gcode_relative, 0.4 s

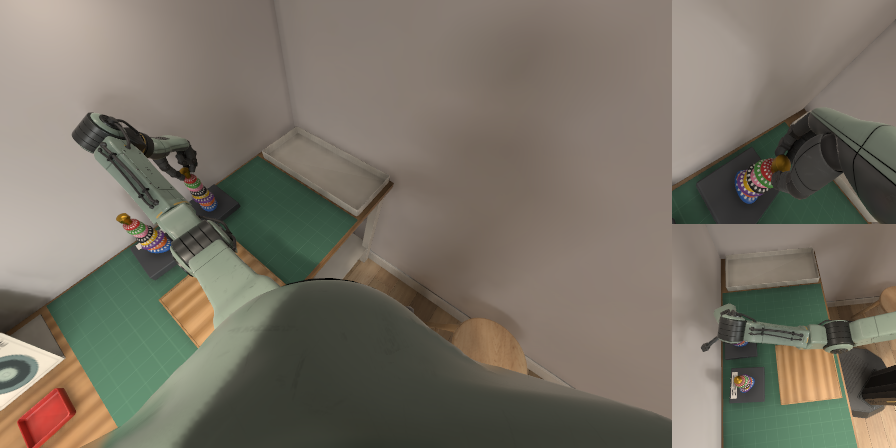R 720 405 215, 0 1 -100, 91 -41 -1, 22, tips 18 35 149, 31 77 150, 8 76 149, -13 51 68. Base. Camera 98 -9 780, 53 -7 -84, -13 -99 0

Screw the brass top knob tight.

G91 G1 X-0.1 Y-0.1 Z0.5 A-0.3 B-0.2 C-7.0 S24.2
M100 (thumb) -3.3 -11.5 2.5
M100 (index) 0.5 5.0 1.1
M100 (middle) 0.1 4.6 1.4
M100 (ring) 0.0 -0.6 0.1
